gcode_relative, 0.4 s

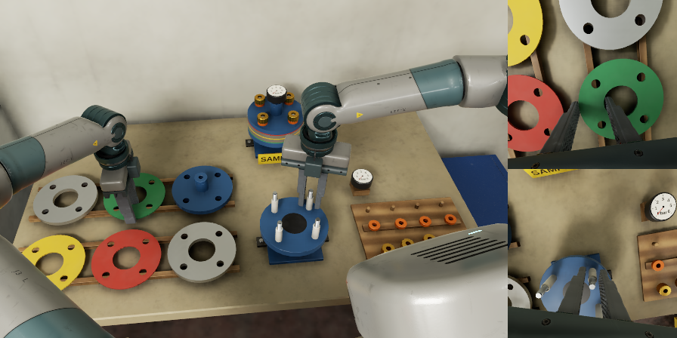R 548 -41 943, 0 0 -100, -39 -92 0, 25. L 649 362 874, 0 0 -100, 100 -8 0, 48. Camera -33 176 1688, 68 -11 -73, -17 -99 -1

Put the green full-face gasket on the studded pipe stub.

T1 G91 G1 X0.2 Y-0.2 Z11.2 A0.0 B0.0 C0.0 S25.1
T2 G91 G1 X-1.4 Y-2.8 Z10.7 A0.0 B0.0 C0.0 S36.8
